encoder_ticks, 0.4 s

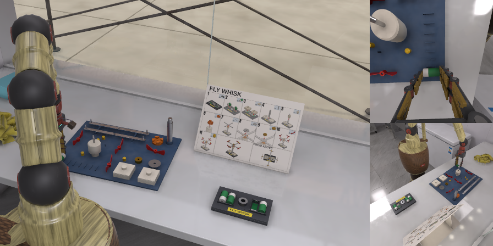R joints -37 26 36 88 0 30 -60, 482 341 46, 0 0 -100, -99 -12 0, 48. Torso joints 261. Base. Camera -560 -587 1094, 78 29 -55, 37 -93 4
1627,2342,2456,3049,2049,2386,1366,48,261,0,0,2048

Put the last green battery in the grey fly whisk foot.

1633,2316,2450,3064,2048,2402,1374,40,261,0,0,2048
